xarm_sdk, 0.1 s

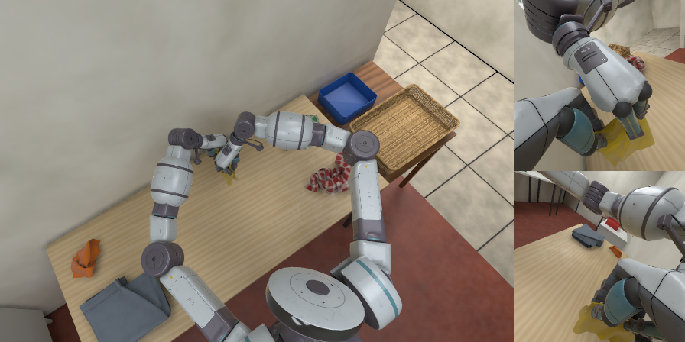R 767 -78 244, 0 0 -100, -1 100 0, 0, tips 22 43 154, 31 63 155, 5 64 154. L 854 -80 247, 0 0 -100, 0 100 0, 0, tips 22 -43 154, 30 -63 155, 6 -63 154. Base. Camera 168 126 1500, 38 -21 -90, -56 -83 -4
right.set_servo_cartesian([766.7, -78.4, 243.6, -179.9, -0.2, -179.6])
right.set_gripper_position(0)
right.move_thumb(21.9, 43.4, 154.0)
right.move_index(30.9, 62.8, 155.0)
right.move_middle(4.9, 63.5, 154.2)
left.set_servo_cartesian([854.3, -79.5, 247.1, 179.7, 0.2, -179.8])
left.set_gripper_position(0)
left.move_thumb(21.7, -43.2, 153.9)
left.move_index(30.4, -62.5, 154.9)
left.move_middle(6.3, -62.8, 153.8)
base.move(0.0, 0.0, 0.0)

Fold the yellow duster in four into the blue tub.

right.set_servo_cartesian([766.5, -78.9, 243.6, -179.9, -0.2, -179.7])
right.move_thumb(25.6, 82.4, 136.1)
right.move_index(27.5, 36.2, 142.1)
right.move_middle(6.5, 52.3, 148.2)
left.set_servo_cartesian([854.2, -79.6, 247.0, 179.7, 0.2, -179.8])
left.move_thumb(25.6, -83.8, 136.0)
left.move_index(27.9, -36.7, 142.9)
left.move_middle(6.9, -52.5, 148.0)
base.move(0.9, -32.4, 0.0)
